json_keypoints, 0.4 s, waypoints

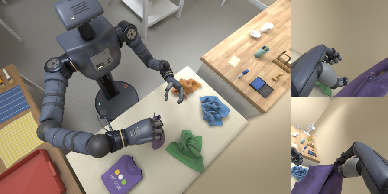R 635 -27 1302, 25 66 -71, 25 66 71, 0, tips 15 39 125, 21 50 126, 7 50 126, -12 47 122, -28 49 109. L 571 159 1139, 56 -81 -19, -82 -51 -25, 50, tips 15 -14 124, 21 -79 126, 4 -79 125, -12 -80 122, -28 -82 109. Base. Camera 684 -140 1839, -29 26 -92, 63 78 2
{"right": {"points": [605.9, -106.0, 1386.8, 632.8, -33.3, 1294.6, 637.8, -20.0, 1308.7], "thumb": [15.4, 38.8, 124.8], "index": [21.2, 49.9, 125.5], "middle": [7.4, 49.9, 126.3], "ring": [-12.5, 47.0, 122.0], "little": [-27.8, 49.3, 108.7]}, "left": {"points": [503.9, 256.2, 1161.0, 542.1, 141.3, 1130.0, 599.6, 176.9, 1147.5], "thumb": [15.0, -14.2, 124.2], "index": [20.8, -79.2, 125.5], "middle": [3.9, -79.1, 125.1], "ring": [-12.3, -79.7, 121.8], "little": [-27.6, -82.0, 109.1]}, "base": [0.0, 0.0, 0.000]}

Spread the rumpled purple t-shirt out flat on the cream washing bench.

{"right": {"points": [611.3, -103.2, 1387.3, 635.7, -29.7, 1295.0, 640.3, -16.3, 1309.1], "thumb": [20.3, 76.3, 104.6], "index": [18.6, 27.4, 114.7], "middle": [4.8, 37.8, 119.8], "ring": [-12.5, 46.9, 122.0], "little": [-27.8, 49.7, 109.2]}, "left": {"points": [500.0, 247.6, 1125.0, 539.2, 129.9, 1109.4, 596.7, 168.8, 1116.5], "thumb": [15.2, -14.4, 123.9], "index": [20.8, -79.8, 125.4], "middle": [3.9, -79.6, 124.9], "ring": [-12.3, -79.7, 121.7], "little": [-27.6, -81.7, 109.0]}}
